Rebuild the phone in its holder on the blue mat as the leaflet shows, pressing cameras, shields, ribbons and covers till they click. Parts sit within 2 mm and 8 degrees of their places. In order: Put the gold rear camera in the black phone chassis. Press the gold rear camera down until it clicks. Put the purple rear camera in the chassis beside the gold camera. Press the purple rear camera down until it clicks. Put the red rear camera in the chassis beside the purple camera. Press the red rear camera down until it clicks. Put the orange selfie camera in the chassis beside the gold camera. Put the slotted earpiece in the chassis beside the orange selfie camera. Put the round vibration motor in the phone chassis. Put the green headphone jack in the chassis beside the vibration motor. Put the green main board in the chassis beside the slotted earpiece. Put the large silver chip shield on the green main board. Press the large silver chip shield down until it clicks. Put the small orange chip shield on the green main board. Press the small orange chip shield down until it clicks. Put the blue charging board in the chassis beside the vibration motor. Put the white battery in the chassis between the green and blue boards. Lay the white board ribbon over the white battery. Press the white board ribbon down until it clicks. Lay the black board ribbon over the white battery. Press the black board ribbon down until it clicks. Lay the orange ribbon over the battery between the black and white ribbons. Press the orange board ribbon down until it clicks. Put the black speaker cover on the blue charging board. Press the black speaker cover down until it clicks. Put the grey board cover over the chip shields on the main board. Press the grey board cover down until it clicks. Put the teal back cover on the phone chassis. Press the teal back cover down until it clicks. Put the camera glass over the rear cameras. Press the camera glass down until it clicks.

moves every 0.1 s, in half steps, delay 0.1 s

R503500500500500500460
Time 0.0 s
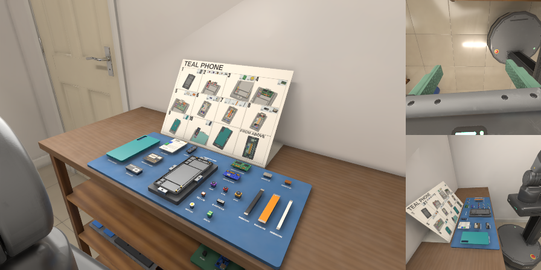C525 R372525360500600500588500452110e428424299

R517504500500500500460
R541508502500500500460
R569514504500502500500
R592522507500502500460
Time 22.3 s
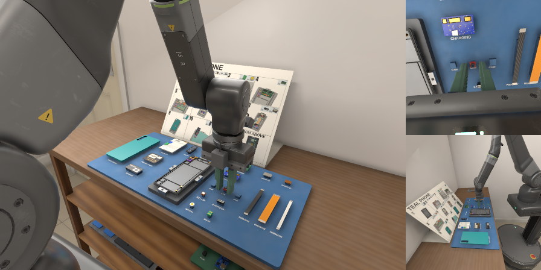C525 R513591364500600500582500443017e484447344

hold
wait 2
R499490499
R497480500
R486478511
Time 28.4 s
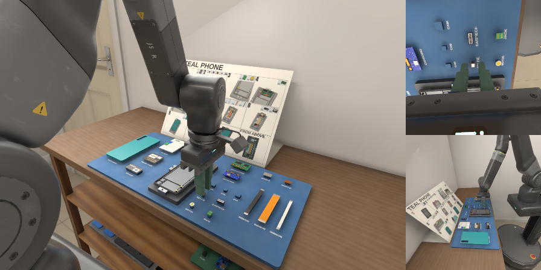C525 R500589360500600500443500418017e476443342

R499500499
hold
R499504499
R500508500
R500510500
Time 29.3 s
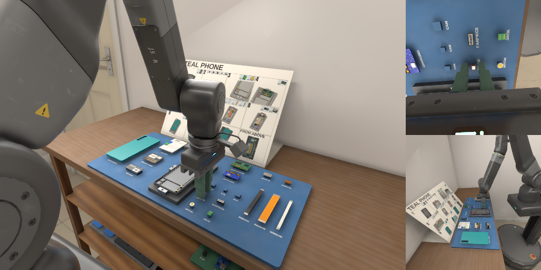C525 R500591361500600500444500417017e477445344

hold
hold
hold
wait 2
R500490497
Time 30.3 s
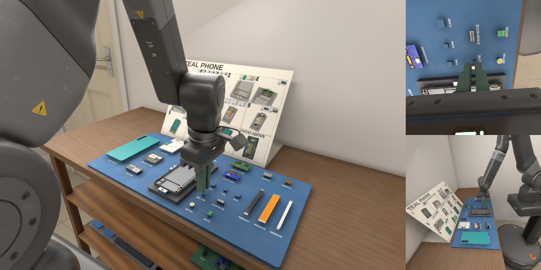C525 R500587363500600500444500417007e475442342

R493492592
R491498599
R491498596
R493500578
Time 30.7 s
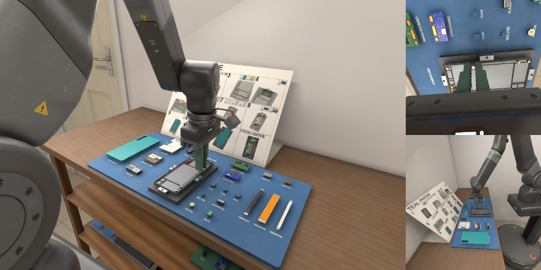C525 R499585382500600500444500417007e471445347

R496502552
R499500524
hold
R499498499
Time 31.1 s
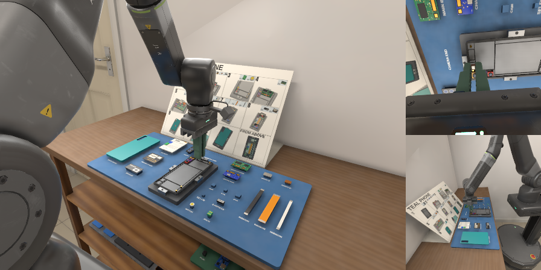C525 R498585394500600500444499417007e470449352

hold
hold
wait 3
R501506499
R500512500
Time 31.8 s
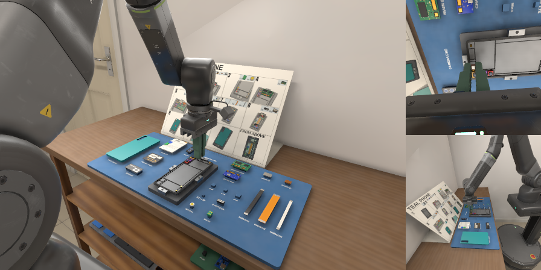C525 R497585394500600500444500417007e470449352

R500510500500502500500
R499506499501502499505
hold
hold
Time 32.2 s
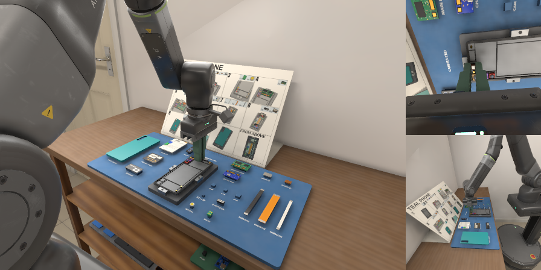C525 R497588395500600500443500418007e470450353

hold
hold
hold
hold
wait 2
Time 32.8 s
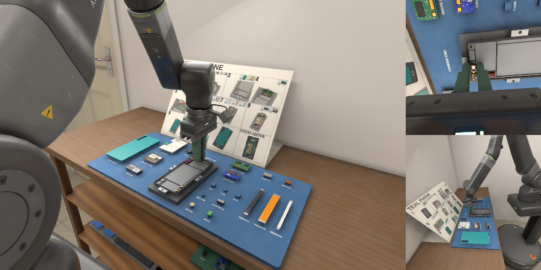C525 R497588395500600500443501418012e470450353

hold
R501488499
R503480494500500500505
R507484476
R513492453
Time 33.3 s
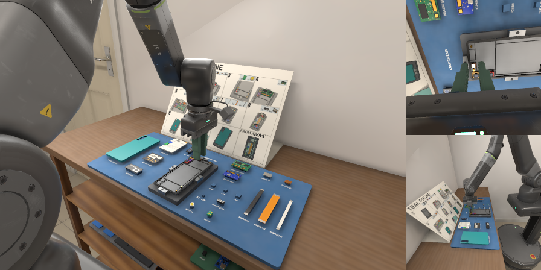C525 R498585394500600501443501418017e470449352

R520496429
R526498412
R529504407
R529508407
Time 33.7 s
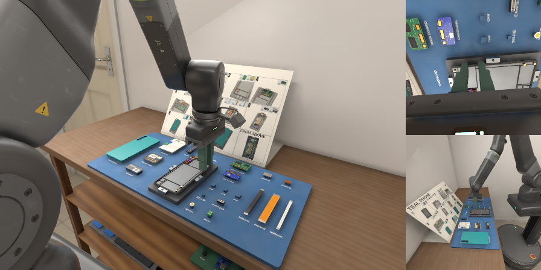C525 R503585378500600501443501418017e473445346

R527512405
R526516410
R521514428
R513510451
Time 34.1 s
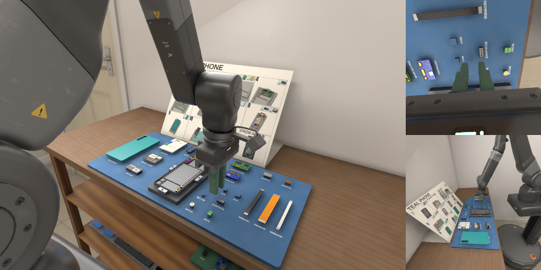C525 R509588358500600501443501418017e480443340

R506506475
hold
hold
R499498499
hold
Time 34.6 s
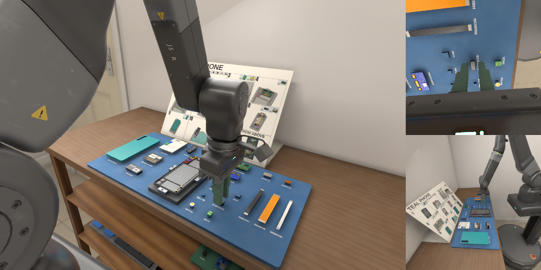C525 R510589354500600500443500418017e483443339

R500504500500498500500
R499510501
R499510501
R499506499
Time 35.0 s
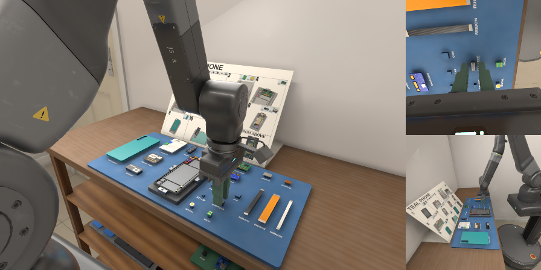C525 R510591354500600500444500417017e484444340

hold
hold
R499500499500500500489
hold
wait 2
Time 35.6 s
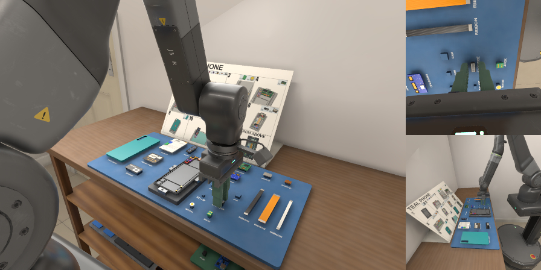C525 R510591354500600500444500417017e484445341

hold
hold
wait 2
R499488499
R499478501
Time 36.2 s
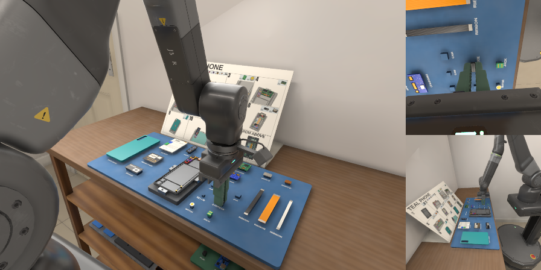C525 R510591354500600500444500417007e484445341

R496478518
R491484540
R486486562
R481486578
